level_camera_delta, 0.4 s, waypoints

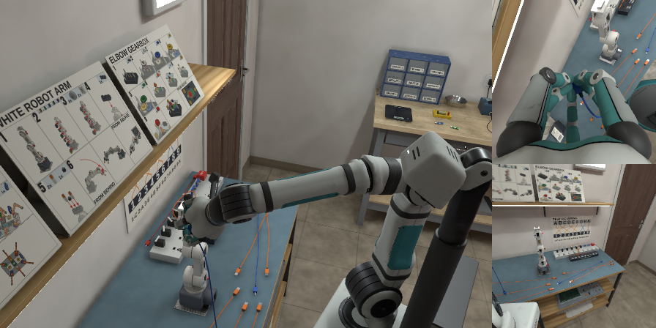R -110 715 836, -48 71 52, 47 71 -53, 16, tips 0 -14 144, 11 -4 143, 13 11 145, -13 11 145, -10 -3 143. Base. Camera 1289, 3 53 85, 100 -5 0

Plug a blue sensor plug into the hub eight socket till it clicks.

R500500500500500500485t500501500i499501499m493499497r507498497l501500499 B500500500
